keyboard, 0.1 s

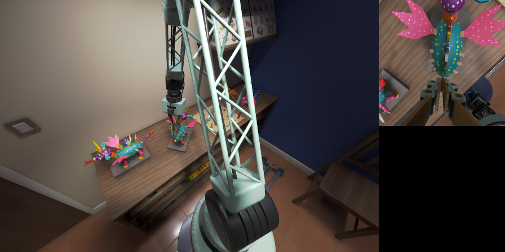R -102 631 591, -6 99 -13, 95 2 -31, 5. Camera 832, 0 70 71, 100 0 0

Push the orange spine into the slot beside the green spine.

> d1 f3 w1 q1 x5
